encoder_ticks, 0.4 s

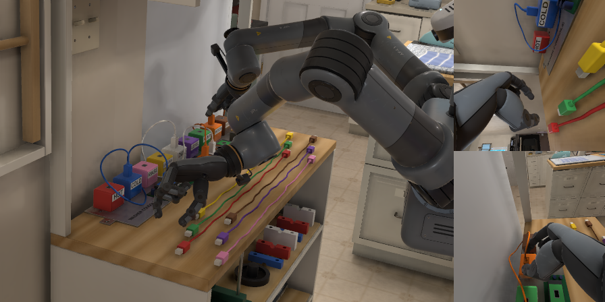R joints 112 67 -107 88 -105 90 -14, 645 -300 88, 63 -8 -77, -35 -92 -19, 11, tips 12 26 123, 25 63 124, 6 44 68, -13 41 61. L joints 130 60 -128 116 -122 87 -107, 543 279 57, 7 76 -64, -96 -11 -24, 18, tips 16 -22 123, 26 -70 124, 6 -44 75, -13 -40 66. Torso joints 454. Base. Camera 163 1356 607, 24 -91 -34, -95 -28 8
3317,2810,836,3045,856,3068,1884,11,12,26,123,25,63,124,6,44,68,-13,41,61,3530,2728,587,3364,656,3041,836,18,16,-22,123,26,-70,124,6,-44,75,-13,-40,66,454,0,0,2048

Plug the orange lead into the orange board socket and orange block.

3317,2810,835,3045,855,3069,1884,9,17,29,123,25,63,124,6,43,75,-13,40,66,3529,2728,587,3364,656,3041,836,18,16,-22,123,25,-70,124,6,-44,75,-13,-40,66,454,0,0,2048
